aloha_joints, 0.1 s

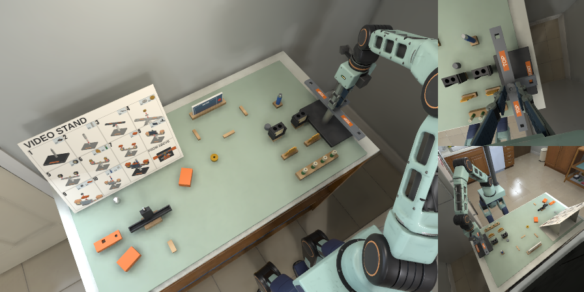R joints 41 37 8 86 -5 58 -32, 479 -324 161, 0 1 -100, -1 -100 -1, 25. Torso joints 377. Base. Camera 169 357 987, 40 -25 -88, -52 -85 0
[0.721, 0.644, 0.135, 1.497, -0.085, 1.018, -0.558, 0.18, 0.377, 0.000, 0.000, 0.000]

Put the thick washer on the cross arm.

[0.720, 0.653, 0.134, 1.501, -0.085, 1.004, -0.557, 0.00, 0.377, 0.000, 0.000, 0.000]
